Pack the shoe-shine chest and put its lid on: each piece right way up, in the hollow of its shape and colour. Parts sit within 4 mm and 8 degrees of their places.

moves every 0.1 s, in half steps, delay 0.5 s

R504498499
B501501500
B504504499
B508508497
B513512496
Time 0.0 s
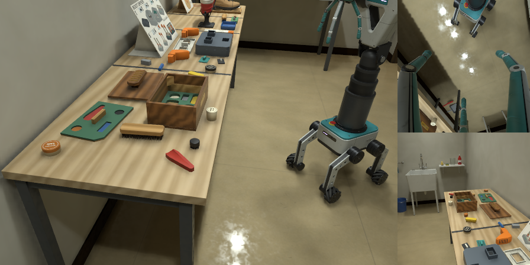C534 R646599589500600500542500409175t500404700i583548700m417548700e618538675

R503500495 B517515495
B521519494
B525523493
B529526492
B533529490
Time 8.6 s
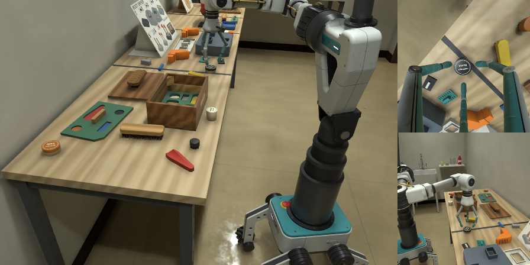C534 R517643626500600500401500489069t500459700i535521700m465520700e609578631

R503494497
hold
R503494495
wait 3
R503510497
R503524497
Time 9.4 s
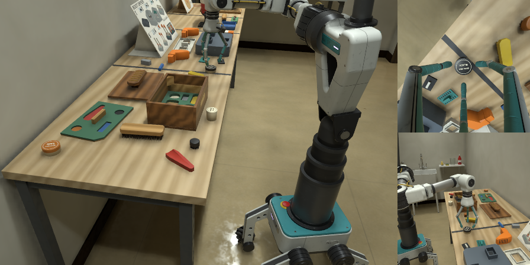C534 R517643627500600500401500489069t500459700i535521700m465520700e609578631

R505532496
R506532498
R504528499
R504520499
R501512498
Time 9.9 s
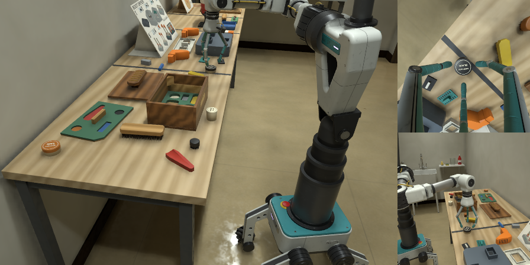C534 R517644626500600500401500489069t500459700i535521700m465520700e609578631

hold
hold
hold
Rt500503500i498499500m502499500
Rt500508500i493496500m507496500
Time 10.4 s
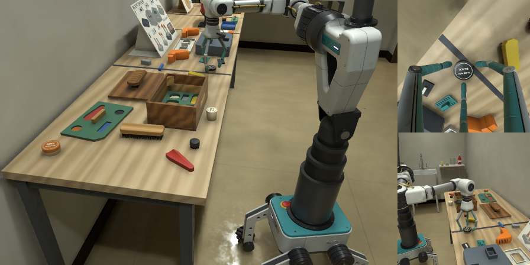C534 R517650626500600500401500489069t500459700i535521700m465520700e610577631

Rt500512500i490494500m510494500
Rt500503499i496498499m504498499
Rt500508498i490494498m510494498
Rt500511497i485491496m515491496
Rt500513497i484491496m516491496
Rt500512498
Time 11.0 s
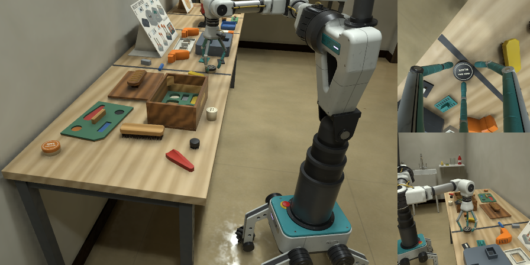C534 R517651626500600500401500489059t500464700i531518700m469518700e610577631

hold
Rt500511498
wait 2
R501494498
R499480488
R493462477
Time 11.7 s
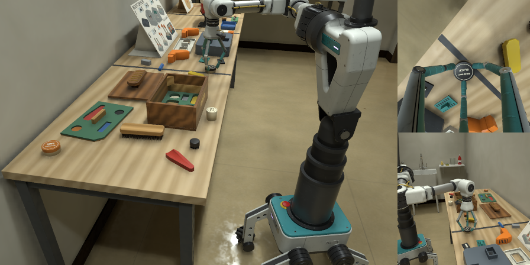C534 R517651626500600500401500489049t500469699i527516699m473516699e610577631

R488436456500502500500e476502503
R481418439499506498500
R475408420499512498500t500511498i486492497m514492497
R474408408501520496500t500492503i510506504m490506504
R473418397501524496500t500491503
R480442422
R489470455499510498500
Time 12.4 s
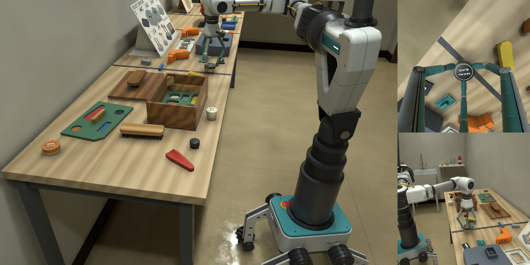C534 R516646623500600500401500490043t500472698i524514698m476514698e608577631

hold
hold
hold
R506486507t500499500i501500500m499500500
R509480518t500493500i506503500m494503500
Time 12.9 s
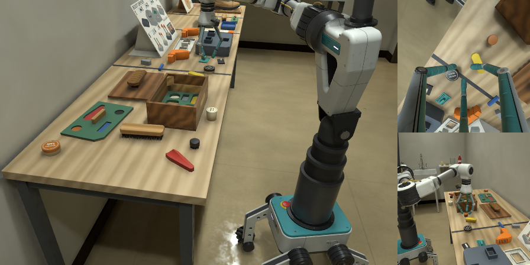C534 R510629605502600501400502502042t500472699i524514699m477514699e596574631

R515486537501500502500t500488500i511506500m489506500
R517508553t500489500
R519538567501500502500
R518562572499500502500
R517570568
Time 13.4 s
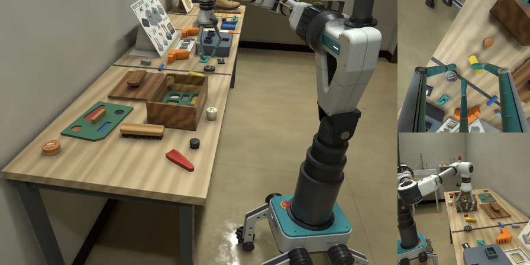C534 R510628604502600500400502503043t500472699i524514700m476514700e595574631

R516568558
R512554542501500504500
R510540528
R506522515
R504508507
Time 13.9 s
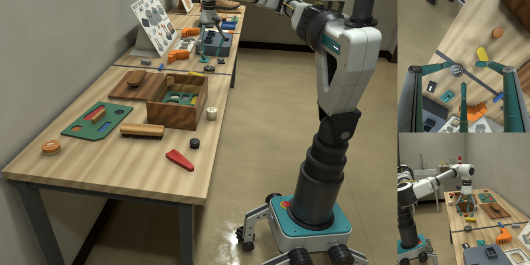C534 R513631615501600500400501503068t500459699i535520699m465520700e601575631

hold
hold
hold
hold
R501510498e496508501
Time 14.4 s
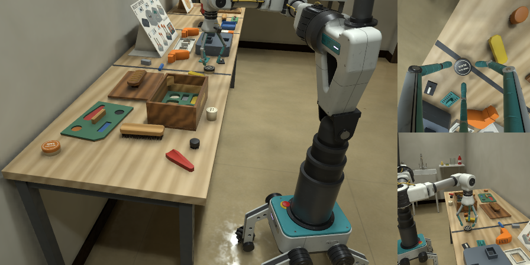C534 R515643624500600500400500503068t500459699i535520699m465520700e607576631

R501524498
R501534498
R503534497
R503528497
R503520497
R502510499
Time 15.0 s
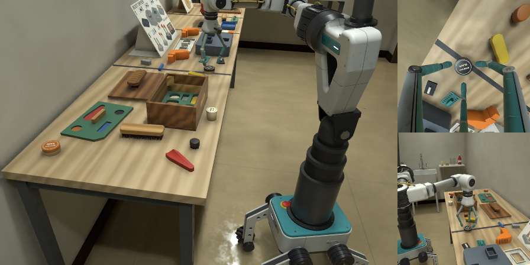C534 R515644625500600500400500503068t500459699i535520699m465520700e607576631

hold
hold
R501498498
hold
hold
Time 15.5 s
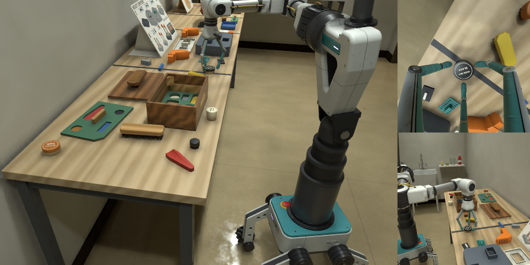C534 R515650624500600500400500503068t500459699i535520699m465520700e608577631

Rt500506500i495497500m505497500
Rt500511500i490495500m510494500
Rt500507500i495497500m505497500
Rt500505499i494496499m506496499
Rt500508498i489493497m511494497
Rt500512497i484490496m516491496
hold
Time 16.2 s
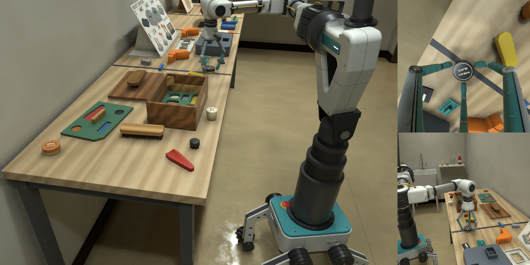C534 R515651624499600500400499503062t500462699i533519700m468519700e608577631

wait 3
R499480488
R495462476
R488436456
R481418439500502500500
R476408422501508498500
R474408408501514496500
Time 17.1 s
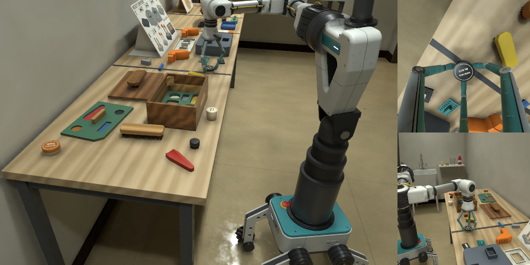C534 R515651624500600500400500503050t500468699i528516699m474515699e608577631

R473414396500520494500
R470424388498524494500
R471436381498526494500
R471448375498526494500
R472460371498528494500
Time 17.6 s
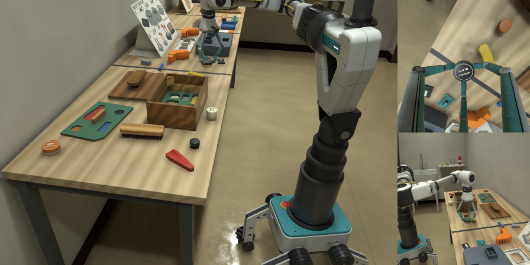C534 R511638614500600500400500506050t500468699i528516699m474515699e603576631

R471472369498528494500e406472477
R473482366498528494500e405472471
R472490364499530496500e407470466
R474500364499530496500e408474461
R475506366499530496500
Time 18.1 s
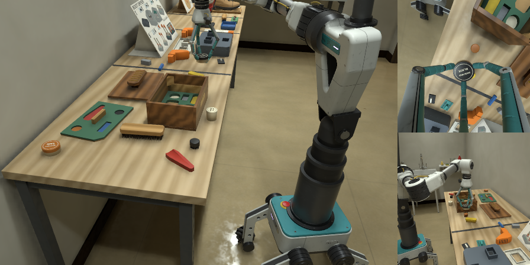C534 R505624590504600500403504523050t500468699i528516699m474515699e585571630

R475512366496530495500
R475514368496530495500
R475520368496530495500
R475524368497530497500e416490438
R476530370497528497500e419494435
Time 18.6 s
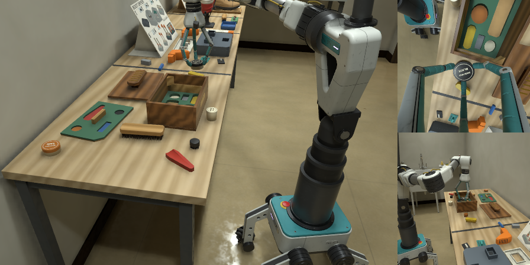C534 R499622563507600498410507543050t500468699i528516699m474515699e565565623

R476534372497526497500e423498432
R478544377495526497500e429506433
R480552385495524497500
R483558403496522499500
R488558422498516499500
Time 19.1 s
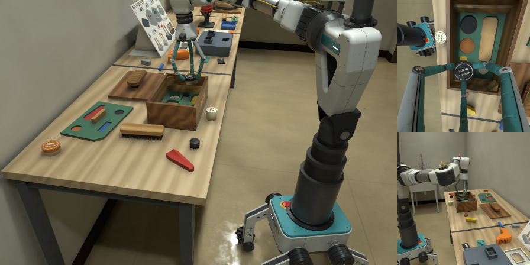C534 R494626535511599495422511561050t500468699i528516699m474515699e545562611

R491550446498512501500
R496540464
R499524482
hold
hold
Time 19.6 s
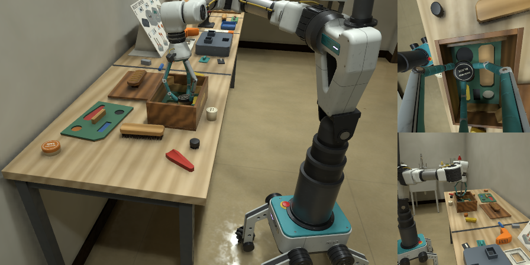C534 R489636511512599491434515573050t500468699i528516699m474515699e530562596

R501498498i484491496
hold
hold
hold
R504500499
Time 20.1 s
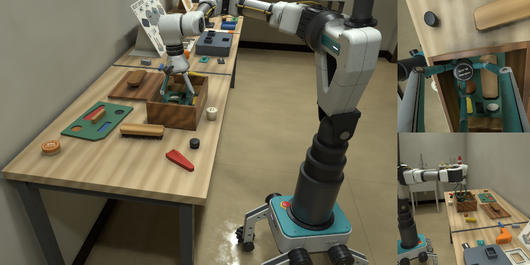C534 R488643505512599490437515576050t500468699i528516699m474515699e526566592

R506504498
R506510498
R504512499
R504512499
R502512499
R504512499
R502510499
R501506498
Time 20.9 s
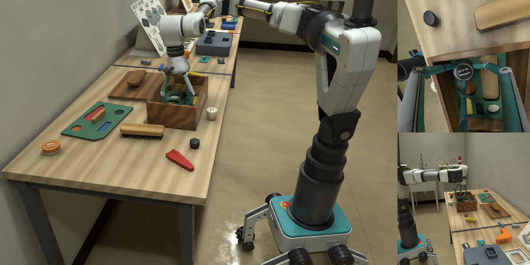C534 R488645505512599490437515576050t500468699i527516699m473515699e526567592

hold
hold
hold
Rt500506499i491494498m509495498
Rt500501500i498499500m502499500
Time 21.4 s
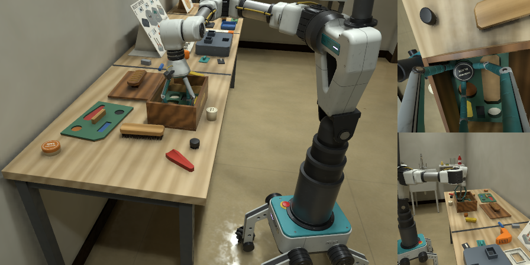C534 R488648505512599490437515576050t500468699i527516699m473515699e526568592

Rt500499500i501500500m499500500
Rt500499500i501501500m499501500
Rt500498500i502501500m498501500
Rt500498500i502501500m498501500
Rt500498500i502501500m498501500
Rm498502500
Rt500499500i501501500
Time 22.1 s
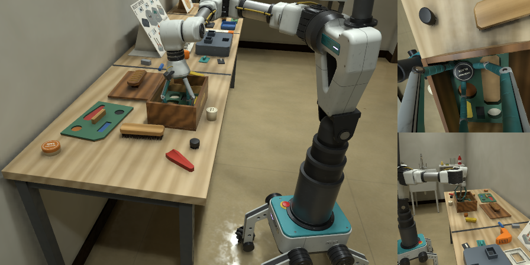C534 R488648505512599490437515576052t500467699i528517700m472516699e525568592

Rm498501500
hold
Rt500499500i501500500
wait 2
R502486499t500498500i502501500m498501500
R502470499t500495500i505503500m496503500
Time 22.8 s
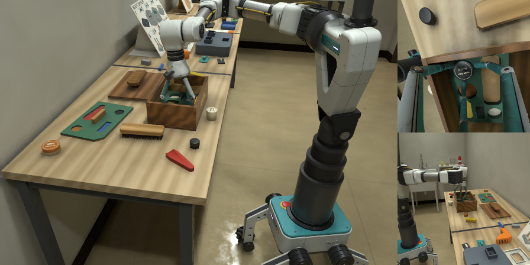C534 R488648505512599490437515576060t500464699i532518699m468518699e525568592

R502444499501500502500m496503500
R503424497504500505500e504462501
R505408496510500512500e503448495
R507400494515500517500
R507408494517502516500
R507424494515500515500
R503452497
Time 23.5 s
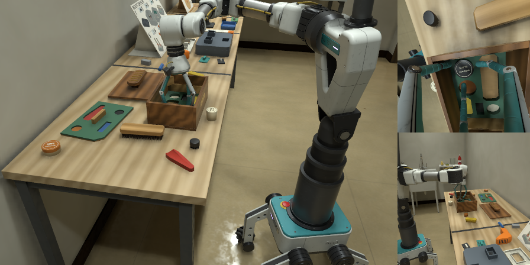C534 R488643505511599490437515576070t500459699i536521699m464521699e526567592

hold
R504492499
hold
hold
hold
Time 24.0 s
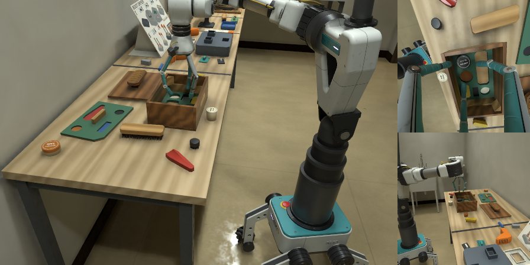C534 R488625505501600499436501577071t500458699i537521699m464521699e526556590

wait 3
B501502500
B506508500
B512517500
B518527500
B524536500
R504496491 B529543500
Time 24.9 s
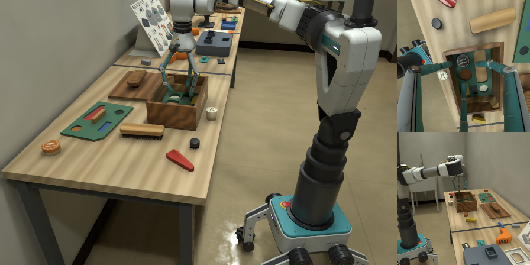C534 R488623505500600500436500577071t500458699i537521699m464521699e526555589

B533549500
B536553500
B538555500
B539557501
B539557501
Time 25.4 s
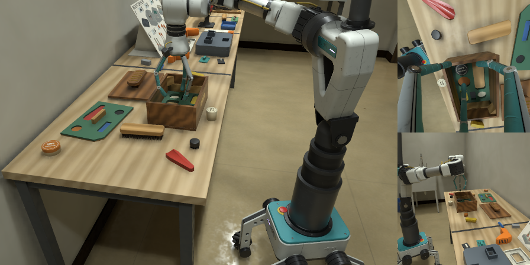C534 R483624495500600500436500577071t500458699i537521699m464521699e519554577

B538555500
B536552500
B533548500
B528542501
B523534501
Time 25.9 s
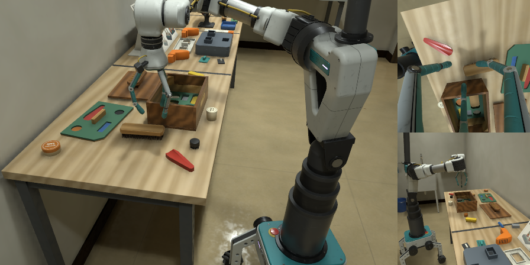C534 R467623464500600500436500577071t500458699i537521699m464521699e504554548

B518526500
B512517500
hold
hold
hold
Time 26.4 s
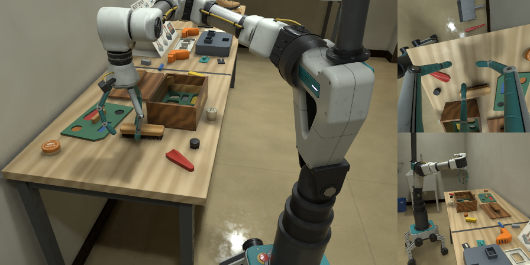C534 R452624436500600500436500577071t500458699i537521699m464521699e489555521

hold
hold
hold
hold
hold
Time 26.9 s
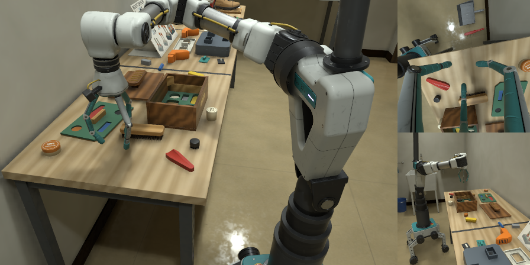C534 R448623428500600500436500576071t500458699i537521699m464521699e485555513

hold
hold
R492484502
R479472508t500504500i494496499m506496499
R454470519t500500501i499500500m500499500
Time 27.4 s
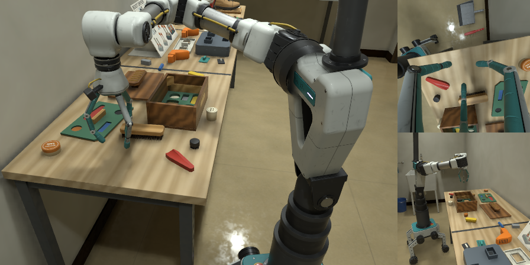C534 R448624428500600500436500576071t500458699i537521699m464521699e485555512

R430480530
R408500541m497502501
R395516546
R391530549e485522485
R390536552e482524480
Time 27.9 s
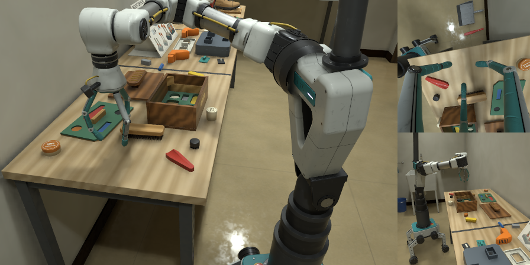C534 R446621429500600500436500576065t500460699i534519699m467519699e485554512

R390540552e481522476
R390542552
R390544552
R391544549
R395546548
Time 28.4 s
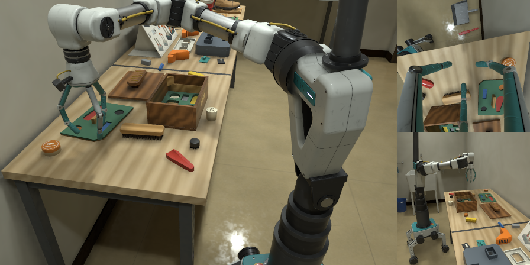C534 R425623438501600500436501576070t500459700i535521699m464521700e483556510

R398544545
R411542540
R426538533e471522435
R446532523
R463526517
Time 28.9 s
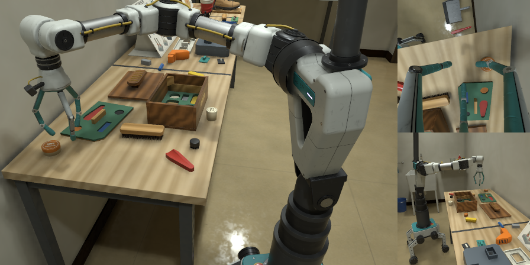C534 R402632449501600500436501576070t500459700i535521699m464521700e478561503

R481516507
hold
hold
hold
R504512499
